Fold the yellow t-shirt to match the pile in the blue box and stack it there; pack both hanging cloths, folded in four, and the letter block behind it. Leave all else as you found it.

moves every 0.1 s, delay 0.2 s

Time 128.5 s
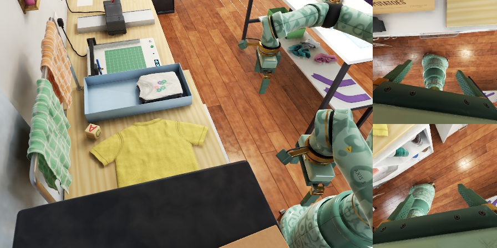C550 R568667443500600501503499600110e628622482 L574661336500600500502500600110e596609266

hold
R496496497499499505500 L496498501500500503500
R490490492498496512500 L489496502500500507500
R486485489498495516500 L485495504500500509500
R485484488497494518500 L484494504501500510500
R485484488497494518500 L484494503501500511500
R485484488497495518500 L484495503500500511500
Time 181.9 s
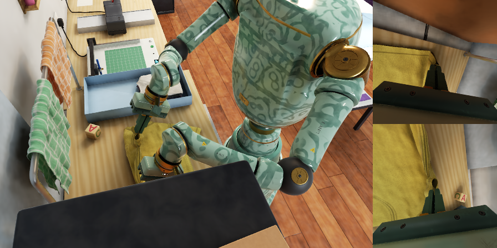C550 R462677391455585474417449478003e491656472 L474687338455586474416450478003e567648334

R512515505500501505500 L507507503500501505500e514503494
R510514505500501505500 L507507503500501505500
R509514505500501505500 L506507502500501505500
R508514504500501504500 L505507502501501504500
R506513503500500503500 L504506502500500503500
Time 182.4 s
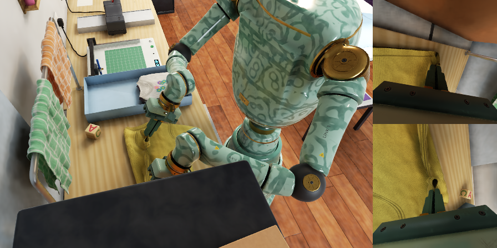C550 R469686394446580475422441480003e495664476 L478691339446580475422441480003e576652331

R506512503500500503500 L504506502500500503500
R505512503500500503500 L503507502500501503500
R504512503500501503500 L502507501500501503500
R502510502500501503500 L502506501500500503500
R501506501 L501503501
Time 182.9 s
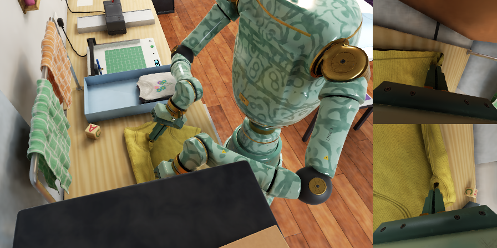C550 R472693395442577475425437480003e498668479 L479695340442577476425437480003e580654330

L501501501499500501500
hold
hold
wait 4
Re489489502
Re479478502
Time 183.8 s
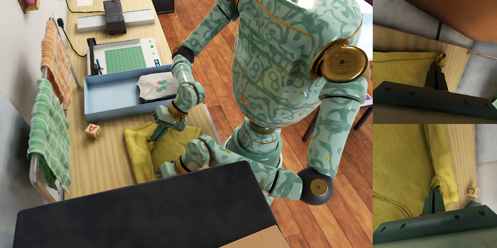C550 R472695395440576475426436480003e498668479 L480696340440576475426436481003e581655331

Re477472501
R500500501e478470499
Re480469497
Re483472497
hold
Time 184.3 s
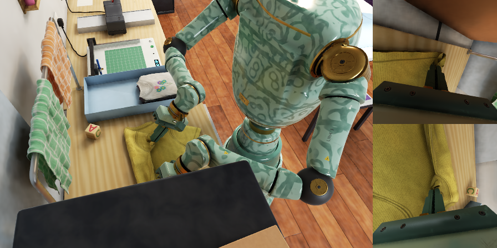C550 R472695395440576475426435481003e489657479 L480696340440576475426436481003e581655331

hold
hold
hold
R500500500500500500510 L500500500500500500510
R500500500500500500506 L500500500500500500506
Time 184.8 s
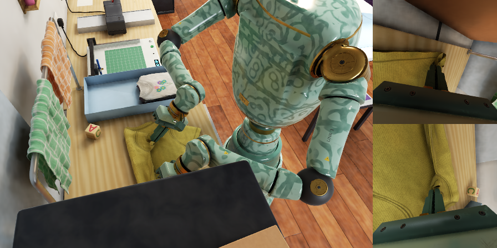C550 R472695395440576475426436481003e485650478 L480696340440576475426436481003e581655331

R501499500500500500503 L500499500500500500503
R501499501
hold
R500500500
R500500500500500500508 L501500501500500500510
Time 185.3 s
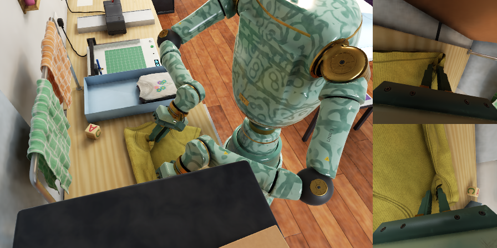C550 R472695395440576475426436481016e485650478 L479696340440576475426436481014e581655331

hold
L501499500
R502496500500500499500 L502496500500500498500
R504492501500499497503 L504493501500501496500
R507487501500499496500 L506489502499501496500
